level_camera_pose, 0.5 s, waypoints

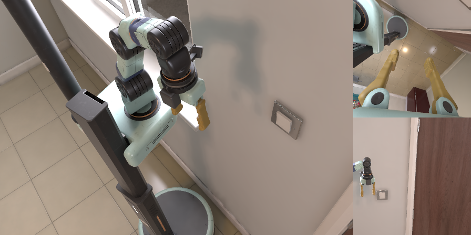R -46 545 414, 6 100 4, 77 -2 -64, 61. Camera 1915, -11 80 60, 99 14 0
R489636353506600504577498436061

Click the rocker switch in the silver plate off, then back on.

R509646353532592521565494424000
